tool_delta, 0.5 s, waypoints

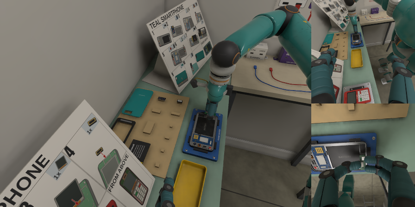R 184 504 482, 0 100 1, 32 0 95, 6, tips 0 -13 130, 12 11 130, -12 10 131. L 75 319 96, 37 51 78, 87 11 -48, 126, tips 0 75 145, 12 -74 147, -12 -74 147. Camera 536, -1 68 73, 100 2 0

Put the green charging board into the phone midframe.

R497501505500499500494t500503498i500497500m500498499 L500500500
